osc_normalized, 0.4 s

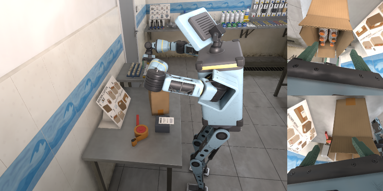R 572 -324 295, -15 63 -76, -84 -48 -23, 94. L 416 -29 359, 31 -53 -79, 92 37 11, 92. Base. Camera 75 1152 1044, 30 -77 -56, -95 -32 -7

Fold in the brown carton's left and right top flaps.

[0.000, 0.000, 0.000, 0.000, 0.000, 0.000, -0.70, -0.002, 0.348, -0.219, 0.007, -0.155, -0.025, -0.67, 0.000, 0.000, 0.000]
